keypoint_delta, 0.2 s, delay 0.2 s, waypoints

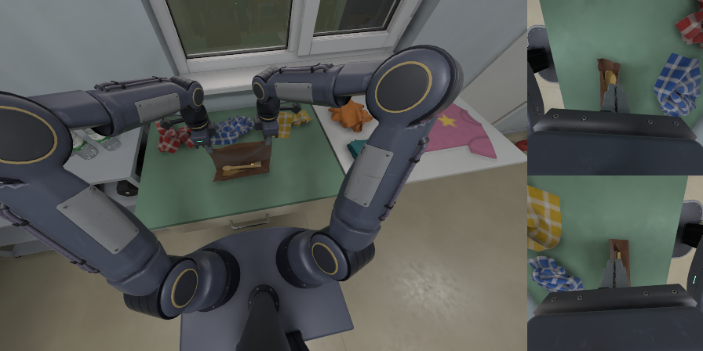R 15 507 437, 1 100 0, 18 0 -98, 2. L -196 506 400, 0 100 0, -17 0 98, 2. Base. Head -10 60. Camera 1432, 0 87 49, 100 0 0

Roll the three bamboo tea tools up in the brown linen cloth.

R498508508499499505500499496 L499508508499500505500500496 B500500500
